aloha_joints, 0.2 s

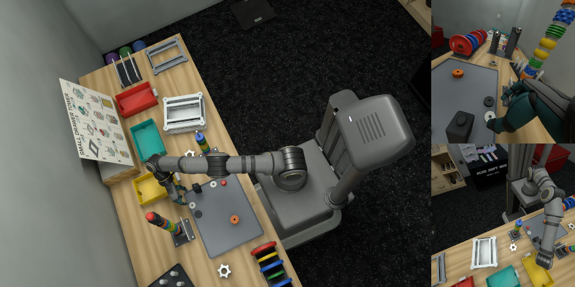R joints 17 72 -24 50 56 95 -104, 494 -120 841, -39 16 -91, 38 93 0, 29, tips 13 11 104, 13 68 106, 6 37 62. Torso joints 557. Base. Camera 290 330 2268, -1 -40 -92, -91 38 -16
[0.293, 1.265, -0.426, 0.880, 0.975, 1.656, -1.813, 0.36, 0.013, 0.011, 0.104, 0.013, 0.068, 0.106, 0.006, 0.037, 0.062, 0.557, 0.000, 0.000, 0.000]

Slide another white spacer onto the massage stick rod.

[0.282, 1.375, -0.398, 0.808, 0.965, 1.604, -1.852, 0.36, 0.013, 0.011, 0.104, 0.013, 0.068, 0.106, 0.006, 0.037, 0.062, 0.557, 0.000, 0.000, 0.000]
